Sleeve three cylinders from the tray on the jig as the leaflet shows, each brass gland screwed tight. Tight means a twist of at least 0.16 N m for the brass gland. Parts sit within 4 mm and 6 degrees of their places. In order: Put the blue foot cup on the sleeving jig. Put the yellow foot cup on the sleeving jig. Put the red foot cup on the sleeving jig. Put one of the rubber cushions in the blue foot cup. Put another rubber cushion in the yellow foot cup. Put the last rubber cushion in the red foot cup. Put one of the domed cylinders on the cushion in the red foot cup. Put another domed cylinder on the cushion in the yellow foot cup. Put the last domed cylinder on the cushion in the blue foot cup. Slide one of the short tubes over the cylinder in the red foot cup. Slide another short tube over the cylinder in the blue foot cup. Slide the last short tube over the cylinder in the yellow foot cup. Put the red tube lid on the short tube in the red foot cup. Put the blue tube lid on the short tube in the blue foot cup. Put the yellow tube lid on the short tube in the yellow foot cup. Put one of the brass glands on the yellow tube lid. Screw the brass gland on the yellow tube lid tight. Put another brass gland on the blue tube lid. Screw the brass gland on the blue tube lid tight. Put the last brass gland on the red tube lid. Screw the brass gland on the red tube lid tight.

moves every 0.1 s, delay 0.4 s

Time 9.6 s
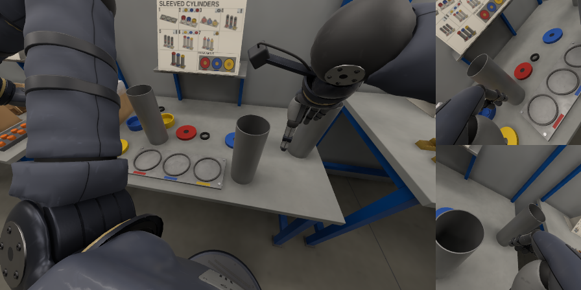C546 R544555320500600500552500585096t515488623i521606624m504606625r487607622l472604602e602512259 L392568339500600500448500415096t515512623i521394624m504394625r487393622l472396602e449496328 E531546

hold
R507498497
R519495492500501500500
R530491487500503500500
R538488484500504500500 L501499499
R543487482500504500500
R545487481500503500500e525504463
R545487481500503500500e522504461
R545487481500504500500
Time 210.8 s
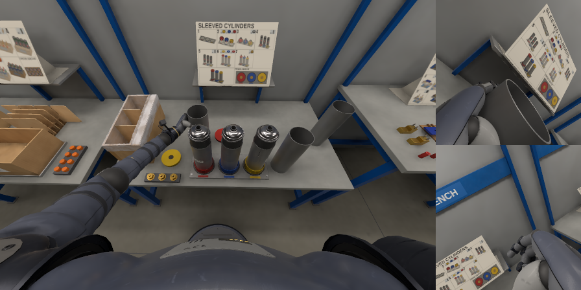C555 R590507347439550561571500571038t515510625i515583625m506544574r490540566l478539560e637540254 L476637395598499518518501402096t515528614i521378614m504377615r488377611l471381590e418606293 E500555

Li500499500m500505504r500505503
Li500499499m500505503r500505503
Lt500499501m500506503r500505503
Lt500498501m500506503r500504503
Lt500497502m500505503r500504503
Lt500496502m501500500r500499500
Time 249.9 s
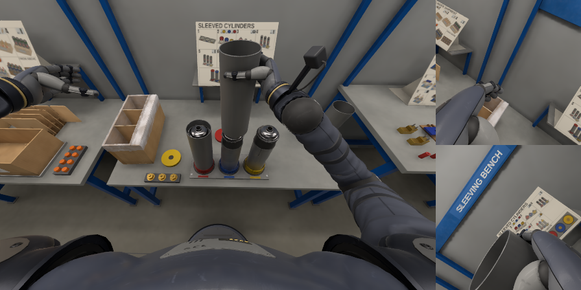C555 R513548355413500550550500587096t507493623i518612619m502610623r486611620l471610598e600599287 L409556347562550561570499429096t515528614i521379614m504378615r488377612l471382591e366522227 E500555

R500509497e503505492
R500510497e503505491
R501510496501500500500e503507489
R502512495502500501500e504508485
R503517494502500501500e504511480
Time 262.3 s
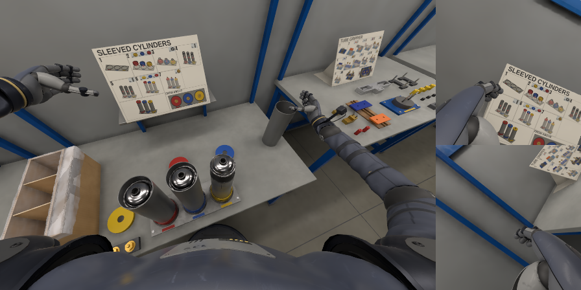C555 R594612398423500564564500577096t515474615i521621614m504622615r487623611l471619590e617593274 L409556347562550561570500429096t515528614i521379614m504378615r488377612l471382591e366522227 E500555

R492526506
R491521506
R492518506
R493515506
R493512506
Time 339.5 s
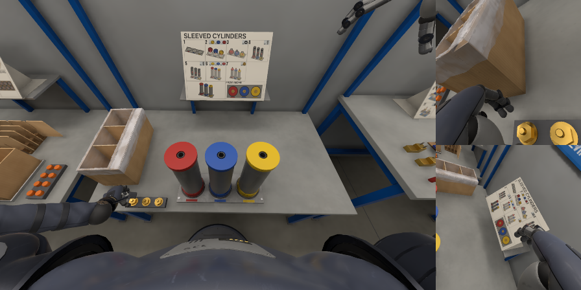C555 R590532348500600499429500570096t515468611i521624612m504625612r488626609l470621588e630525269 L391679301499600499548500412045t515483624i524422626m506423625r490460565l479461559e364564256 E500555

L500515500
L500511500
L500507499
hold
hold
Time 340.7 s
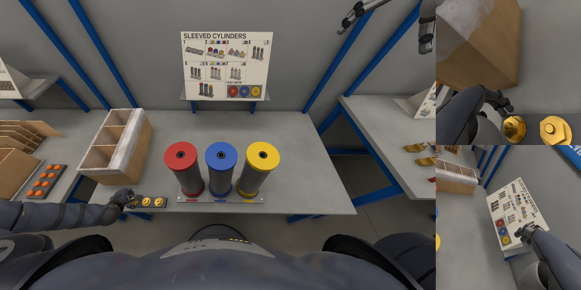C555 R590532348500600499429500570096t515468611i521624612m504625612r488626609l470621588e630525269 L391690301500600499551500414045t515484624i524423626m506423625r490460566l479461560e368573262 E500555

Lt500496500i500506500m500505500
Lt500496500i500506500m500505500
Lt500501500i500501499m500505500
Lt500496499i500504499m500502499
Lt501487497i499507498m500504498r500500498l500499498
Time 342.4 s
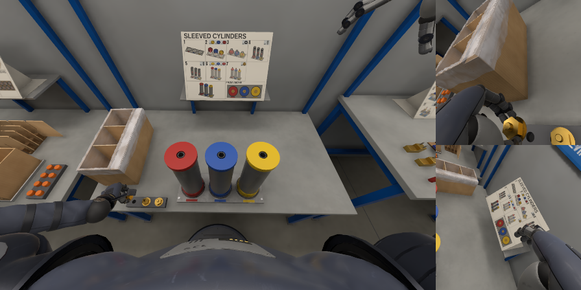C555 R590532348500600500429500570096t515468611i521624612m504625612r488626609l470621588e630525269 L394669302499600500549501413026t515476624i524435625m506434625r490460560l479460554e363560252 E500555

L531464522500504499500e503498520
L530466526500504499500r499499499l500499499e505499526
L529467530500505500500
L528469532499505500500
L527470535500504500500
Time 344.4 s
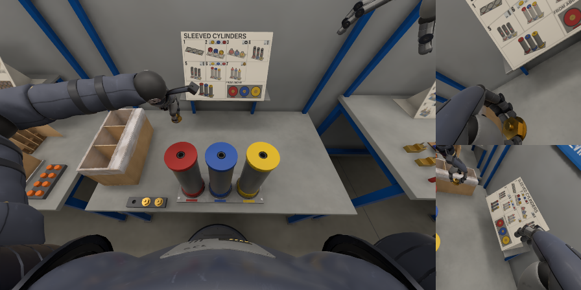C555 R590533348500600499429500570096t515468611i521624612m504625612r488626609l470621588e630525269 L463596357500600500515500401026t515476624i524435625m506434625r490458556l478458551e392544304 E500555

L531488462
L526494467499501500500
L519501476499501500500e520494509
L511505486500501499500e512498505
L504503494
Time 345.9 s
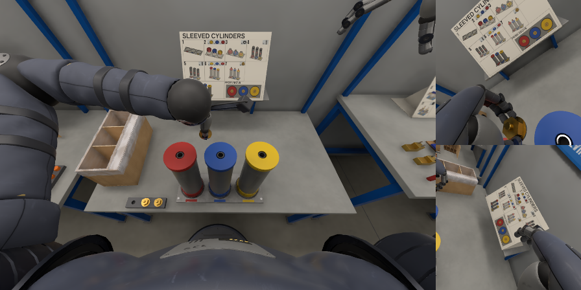C555 R590532348500600499429501570096t515468611i521624612m504625612r488626609l470621588e630525269 L490586329500600500509500400026t515476624i524435625m506434625r490458556l478458551e412537315 E500555

R501499499500501500500 B500500430
R499499499 B500500432
B500500436
B500500443
B501500454
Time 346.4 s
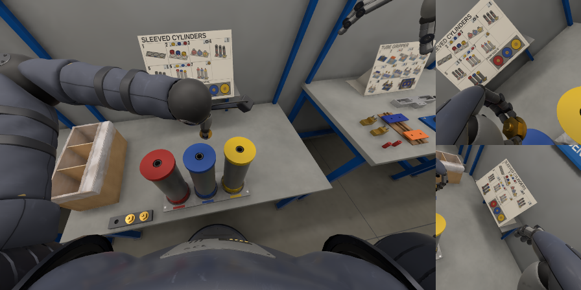C555 R590533347500600499429500570096t515468611i521624612m504625612r488626609l470621588e630525269 L490586329500600500509500400026t515476624i524435625m506434625r490458556l478458551e411537315 E500555

Lt501479494i498512497r500499500 B501500468
R498500501 B500500482
R497500501 L497500500
R496499501
hold
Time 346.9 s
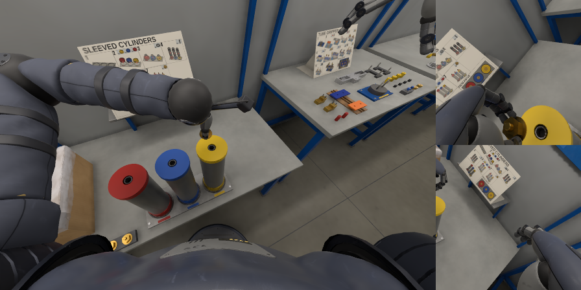C555 R590532347500600499430500571096t515468611i521624612m504625612r488626609l470621588e629525269 L490586329500600500509500400026t515476624i524435625m506434625r490458556l478458551e411537315 E500555

hold
hold
hold
hold
L499499500
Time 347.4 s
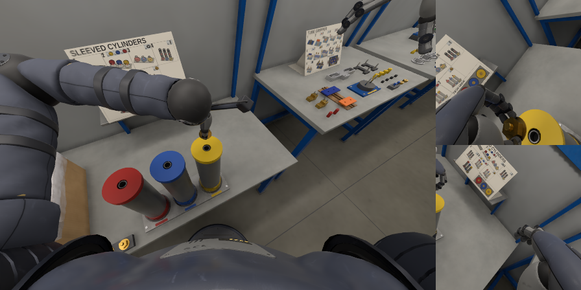C555 R590532348500600499430501571096t515468611i521624612m504625612r488626609l470621588e630525269 L490586329500600500509500400026t514476624i523435626m506434625r490457556l478458551e412537315 E500555

hold
hold
L500507500
L500513500
L499515500
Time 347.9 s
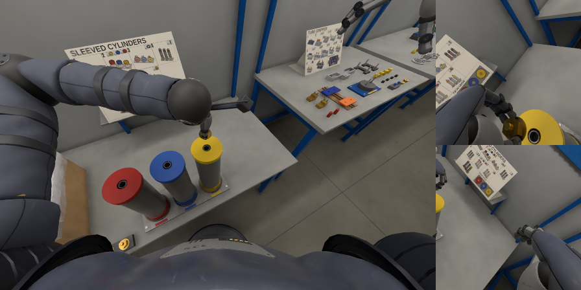C555 R590532348500600499430501571096t515468611i521624612m504625612r488626609l470621588e630525269 L490586329500600500509500400026t514476624i523435626m506434625r490457556l478458551e411537315 E500555

L499515500
L499513500
L499512500
L499512500
L500511500
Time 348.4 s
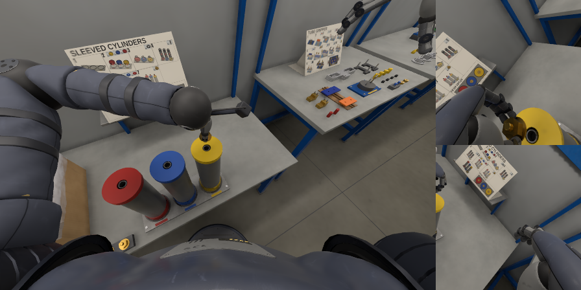C555 R590532348500600499430500571096t515468611i521624612m504625612r488626609l470621588e630525269 L489592329500600500509500400026t514476624i523435626m506434625r490457556l478458551e411541316 E500555

L500511500
L500510500
L500509499
L500509499
L500508500e501503501
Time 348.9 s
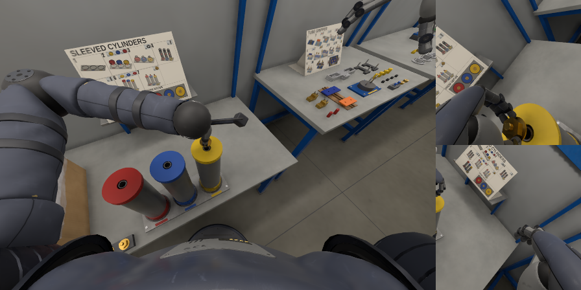C555 R590532348500600499430500571096t515468611i521624612m504625612r488626609l470621588e630525269 L489599329500600500509500400026t514476624i523435626m506434625r490457556l478458551e411545316 E500555

L500507500e501500500
L500507500
L499506500
Lt503479494
hold
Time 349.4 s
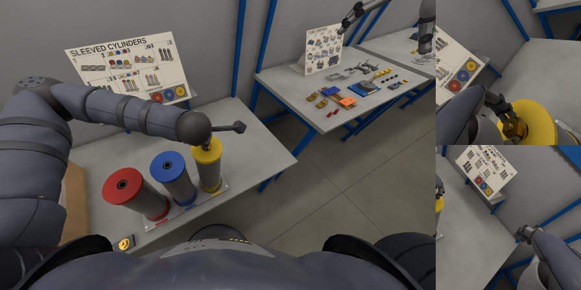C555 R590533348500600499430500571096t515468611i521624612m504625612r488626609l470621588e630525269 L489604329500600500509500400026t514476624i523435626m506434625r490457556l478458551e411548316 E500555

hold
L500501500
L500501500500502500500
L500501500500511500500
L500501500500521500500
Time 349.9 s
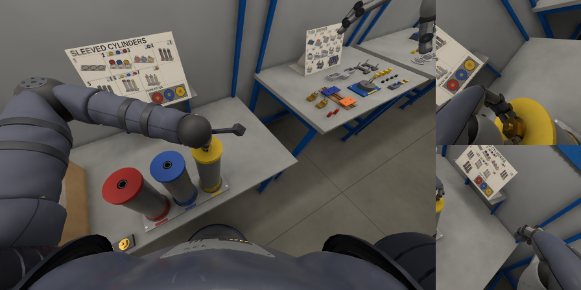C555 R590532348500600499430500571096t515468611i521624612m504625612r488626609l470621588e630525269 L489606330500600500509500400026t514476624i523435626m506434625r490457556l478458551e411548316 E500555

L500501500500534500500
L500501499499544500500e463494478
L500501499500548500500
L500501500500547500500e472489480
L500501500500542500500e483483486
L500501500500537499500
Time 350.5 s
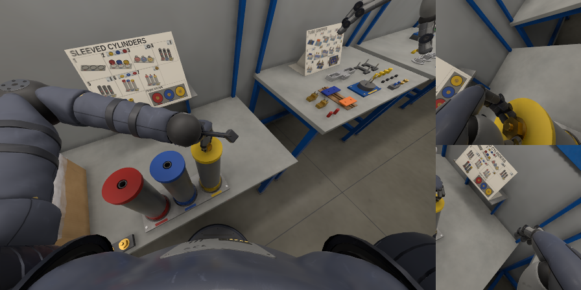C555 R590532348500600499430500571096t515468611i521624612m504625612r488626609l470621588e630525269 L489606330500600500469500405026t515476624i523435626m506434625r490457556l478458551e399546310 E500555

L500501500500535499500
L500501500500534499500
L500501500500534500500e503514504
L500501500500535500500e506531508
L500501500499541500500e512537510
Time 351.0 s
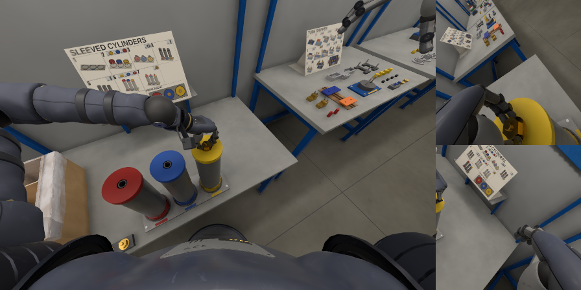C555 R590532348500600499430500571096t515468611i521624612m504625612r488626609l470621588e629525269 L490605329499600500413499450026t516476624i523435626m506435625r490457556l478458551e391540303 E500555

L500501500499547500500
L500502500500549500500t500478494
L500501499500549500500
L500501499500549501500
L500501500500549501500e543499520
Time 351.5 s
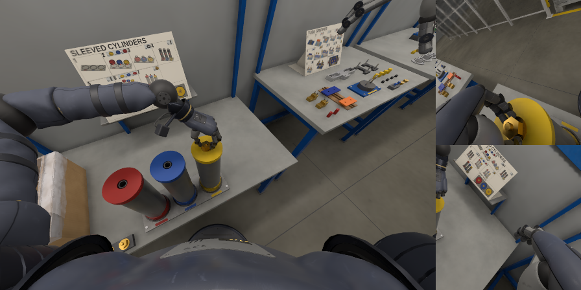C555 R590532348500600499430500571096t515468611i521624612m504625612r488626609l470621588e630525269 L490606329500600500403500526026t516476624i523435626m506435625r490457556l478458551e397553308 E500555

L500501500500549501500e541489517
L499501500500549501500
L500501500500549501500e539491511
L500501500501547501500e535479509
L499501500501538501500e529474506
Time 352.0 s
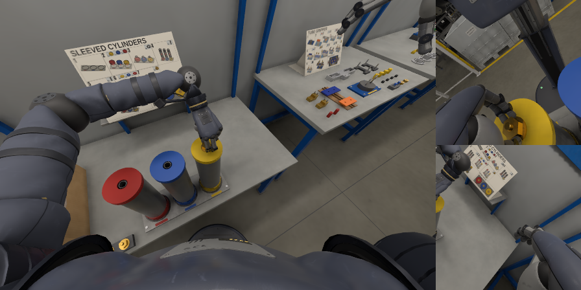C555 R590533348500600499430501571096t515468611i521624612m504625612r488626609l470621588e630525269 L489606329501600500464500593026t515476624i523435626m506435625r490457556l478458551e417554318 E500555

L499501500500527501500e521477503
L500501501500514501500
hold
hold
Lt500480494m500508497
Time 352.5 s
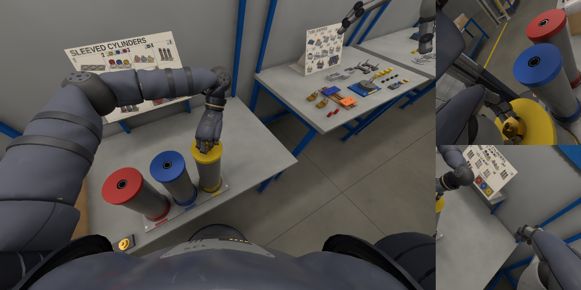C555 R590532348500600499430500571096t515468611i521624612m504625612r488626609l470621588e629525269 L489606329501600500543500590026t515476624i523435626m506434625r490457556l478458551e433544322 E500555

Lt500490498i499506499m500504499
L500501501501498500500t501500500i500499500m500499500
L499501501501490500500t500502500i500498500m500498500
L499501501500481500500t500503500i500497500m500497500e490502499
L500501501500470500500t500504500i500497500m500497500
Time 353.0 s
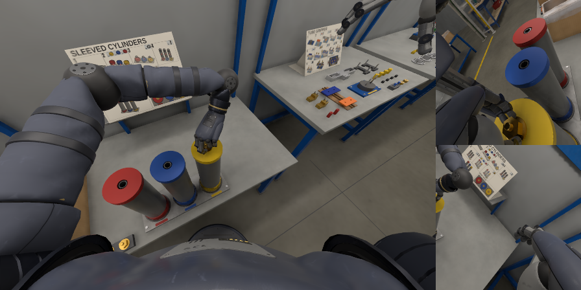C555 R590533348500600499430500571096t515468611i521624612m504625612r488626609l470621588e630525269 L489606329500600499550501587027t515476624i523434626m506434625r490457556l478458551e434544322 E500555

L500500500500460500500t500506500i500491500m500493500r500501502l500501502e474500495
L499500500500453499500t500503500i500493499m500492500r500501504l500501503
L499500500501450500500t500501500r500503505l501502506
L500500500500449500500m500498500r500501506l500501504e457497485
L500499499500448499500r500500504l500500503
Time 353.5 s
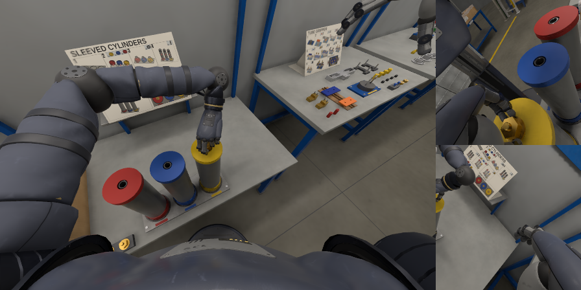C555 R590532348500600499430501571096t515468611i521624612m504625612r488626609l470621588e630525269 L489606329500600500507500600037t515481624i523429626m506429625r490457556l478458551e427544321 E500555

L500499499501448499500m500501500r500499503l500500502e457492479
L500500499501449499500i500501500r500500502
L500499500500450499500r500500502e469481479
L500499500500452499500l501500501e481467482
L500499500501461499500r500501501
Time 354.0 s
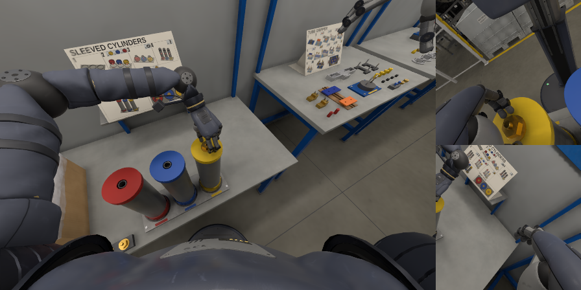C555 R590532348500600499430500571096t515468611i521624612m504625612r488626609l470621588e630525269 L489606329499600500421499562043t515482624i523424625m506424625r490459564l478460557e404543312 E500555

L501499499501472500500e502464492
L501499499500477500500l500501501
L500500500500477500500e509471496
L499500500500477500500e504485497
L499500499500476500500
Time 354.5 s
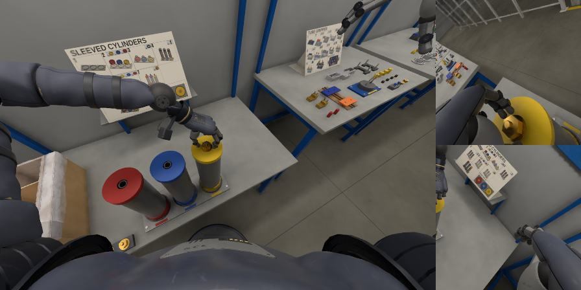C555 R590532348500600499430501571096t515468611i521624612m504625612r488626609l470621588e630525269 L489606329500600500401500487042t515482624i523425625m506424625r490460566l479460559e396527304 E500555

L499500500500475500500
L500499501500475500500
L501500501500473500500
L501500500500464500500
L501500500500455500500e525510519
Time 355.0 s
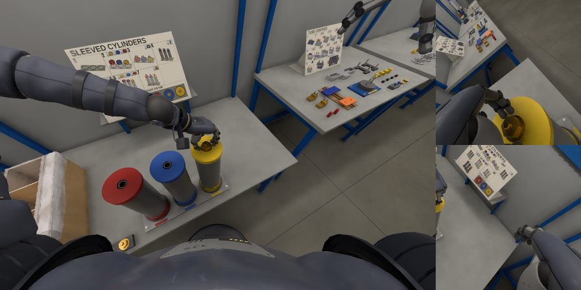C555 R590532348500600499430500571096t515468611i521624612m504625612r488626609l470621588e630525269 L489606329499600500414499449042t515482624i523425625m506424625r490460566l478461559e399520303 E500555

L501500500501450500500
L501500500501449500500e546502523
L500500500500452500500
L500500500500456501500
L499500499499465501500e533506511
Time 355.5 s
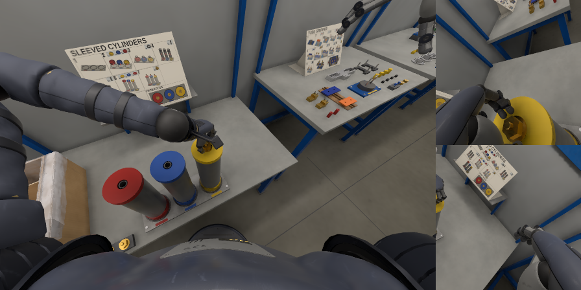C555 R590532348500600499430501571096t515468611i521624612m504625612r488626609l470621588e630525269 L489607329500600499466500406042t515482624i523425625m506424625r490460566l478461559e403528309 E500555

L499501499499475501500
L499501499500486501500
hold
hold
hold
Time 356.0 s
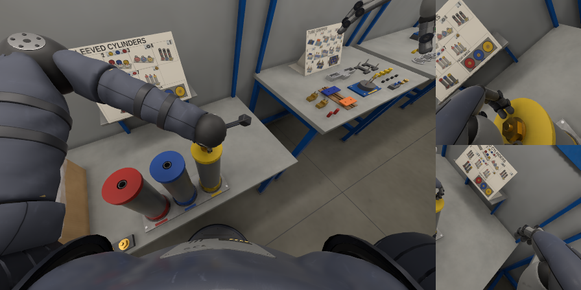C555 R590533348500600499430500571096t515468611i521624612m504625612r488626609l470621588e630525269 L489606329501600500547500412042t515482624i523425625m506424625r490460566l478461559e426531319 E500555

L500499500499501500500t500495500i500504500m500504500
L501499500
Li500504500m500504500
L500500499500502500500t500496500i500504500m500504500
L500500499500511500500i500504500m500504500
L500500500500522500500t500496500e485492494
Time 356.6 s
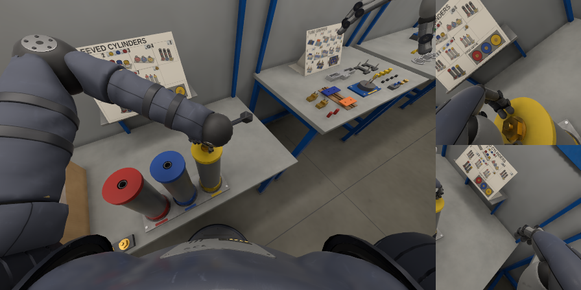C555 R590533348500600499430500571096t515468611i521624612m504625612r488626609l470621588e630525269 L489606329500600500550500413041t515481624i523426625m506425625r490460566l478461559e427532319 E500555

L499500500500534500500t500495499i500501500
L499500500500544500500t501487497i499504499m500505498r500500498l501499498
L499500500500549499500t501480495i499508498m500509497r500500497e453495480
L499499499500550499500t500481495l501500497
L499499499500549500500t499480494i499510497m500511496r500500497l500500498
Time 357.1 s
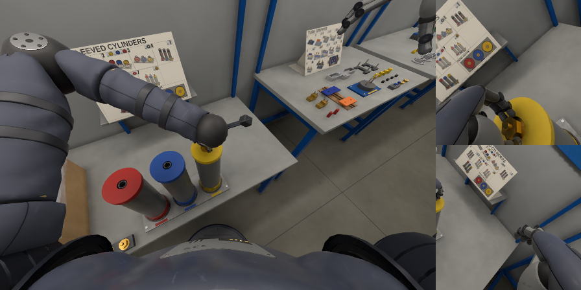C555 R590532348500600499430500571096t515468611i521624612m504625612r488626609l470621588e629525269 L489606329500600500527500404030t515476624i523432625m506431625r490460566l478461559e420529317 E500555

L500500500500547500500r500500497l500500498e472491480
L500500501500538499500t499482495i499510498r500500497l500500498
L500499500500528499500m500511497r500500497l501499498e497482491
L500499500500523499500e507476495
L500500501499522499500t498483495i499508498m500509497r500499497l500499498
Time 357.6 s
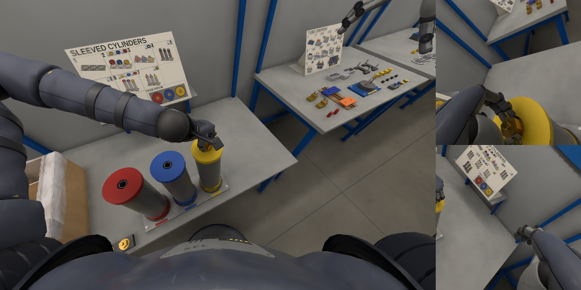C555 R590532348500600499430500571096t515468611i521624612m504625612r488626609l470621588e630525269 L490606329499600500440499420026t517473624i523433625m506431625r490460562l479460556e399526306 E500555

L500500501500522500500t498488497i499505499m500506498l500500498e506490499
L500500501501521500500t497491498i499503499m500505499l500500498e493517502
L500500501500521500500t497495499i500501500m501503499r500499499l500499498e482534503
L499500500500521500500r500498500l500499500e485540504
L499500500500521500500t498496499l500500501e489540504
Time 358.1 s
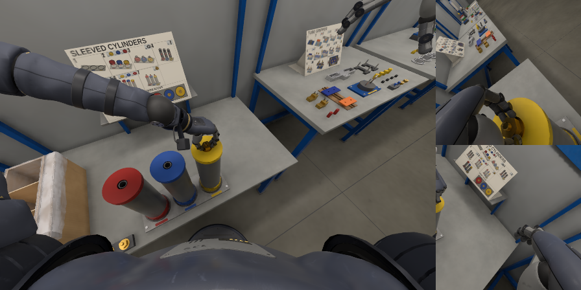C555 R590533348500600499430500571096t515468611i521624612m504625612r488626609l470621588e630525269 L489606329500600500408500461026t516474624i524434625m506432625r490460558l479459553e401517303 E500555

L500500500500529500500m500503499r499499501e496547507
L500500500500540500500i500501499r499500501l500501501e507547512
L500500500500547500500t499496499r500501502l501501502
L500501500500550500500t499494499
L501500500500550500500t499490498i499503500m500505499r500499500l501500500e537509522
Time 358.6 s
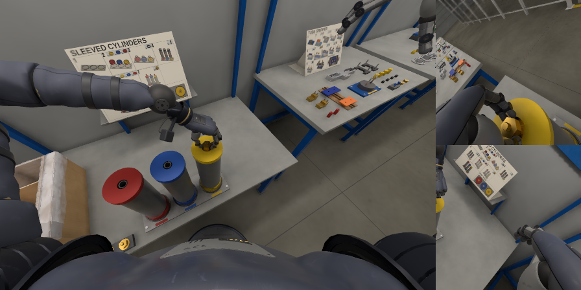C555 R590532348500600499430501571096t515468611i521624612m504625612r488626609l470621588e630525269 L490606329499600500400499501028t515475624i524433626m507431625r490458557l478459552e395538306 E500555

L501500500500550501500t500485496i499506499m500508497r500499498l500499499
L500500500500550501500t500483495i499507498m500509496l500499498e542499518
L500500500500550501500t500484496i499507498m500510497r500499498e545493516
L500500500501550501500t499486497i499506499m500509498l500499498e543492513
L500500500501550501500i499505499r500499498
